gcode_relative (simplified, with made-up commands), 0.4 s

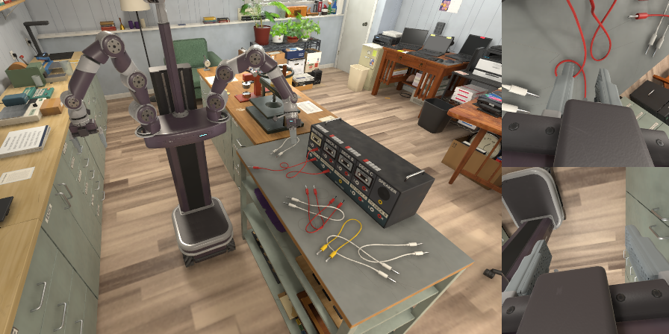R 149 -435 240, 0 0 -100, 0 -100 0, 94. L 346 511 146, 49 -8 -87, 69 -58 44, 30. Base. Camera 1335 -154 889, -73 31 -62, 39 92 0

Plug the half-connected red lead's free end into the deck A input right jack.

T2 G91 G1 X-3.6 Y-29.1 Z0.5 A2.6 B2.4 C-23.5 S29.6
